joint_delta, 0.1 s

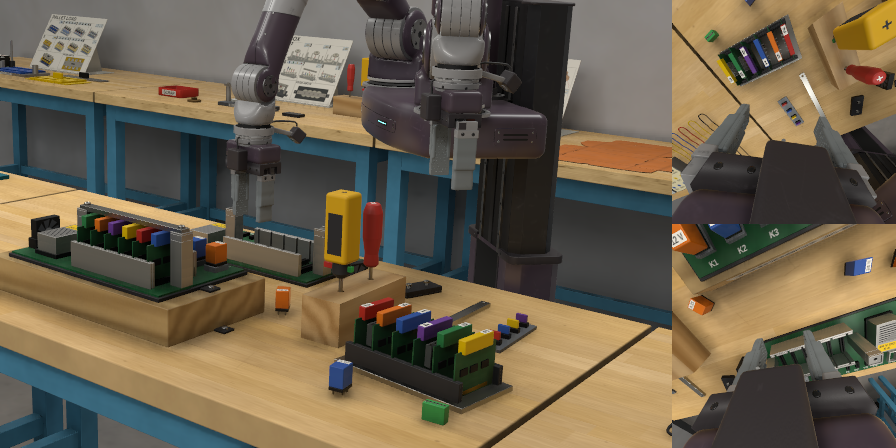R joints -42 45 22 83 0 29 10, 388 103 993, 0 0 -100, 52 -85 0, 54. L joints 72 10 16 123 0 30 -72, 154 474 1135, 0 0 -100, 0 -100 0, 94. Torso joints 869. Base. Camera 624 1849 1415, -21 -95 -24, -98 21 4

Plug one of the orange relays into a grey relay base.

R473526490468508514325500 B500500500
